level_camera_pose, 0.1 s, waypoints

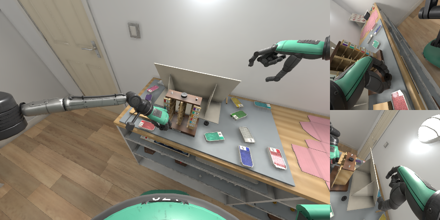R 339 200 369, -22 94 28, -60 -35 72, 41, tips 15 9 117, 15 86 118, 6 44 75, -10 40 66, -22 39 59. L -17 479 321, 4 98 20, -98 0 22, 19, tips 15 -28 124, 24 -63 125, 7 -62 125, -10 -40 59, -21 -39 53. Base. Head 0 45. Camera 540, 0 74 68, 100 0 0
R585550342478594528440465572041t500500500i500500500m500500500r500500500l500500500 L496620330504598520402500522019t500500500i500500500m500500500r500500500l500500500 B500500500 E500500

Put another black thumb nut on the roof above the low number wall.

R585550342478594527441465572041t500499500l500500499 L496619330505598520402500521005t501491498i499504499m500503498r500499499l500500499 E499500
